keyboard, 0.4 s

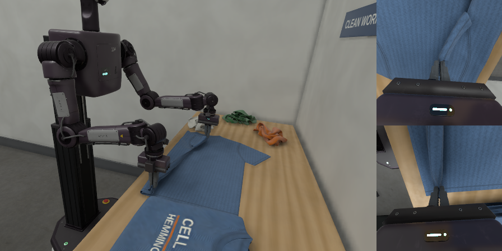R -98 530 742, 0 100 0, 96 1 -28, 3. L 140 507 1193, 0 100 0, -96 0 28, 4. Base. Camera 1372, 2 36 93, 100 -7 0

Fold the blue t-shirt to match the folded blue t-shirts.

R> d4 f7 s1 x3 L> d17 f25 s6 x4
